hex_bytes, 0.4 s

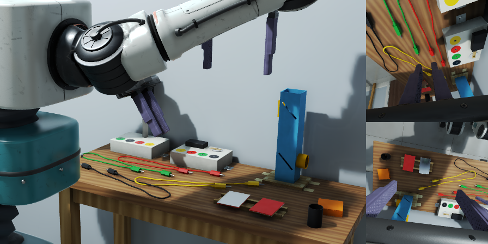R 120 179 1145, 0 100 0, -89 0 46, 128. L -52 383 1342, 48 82 -32, 62 -5 78, 20. Base. Camera 493, 1 26 97, 100 -2 0

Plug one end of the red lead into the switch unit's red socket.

80080080080080080000088686CA1573373A600D7E800800800
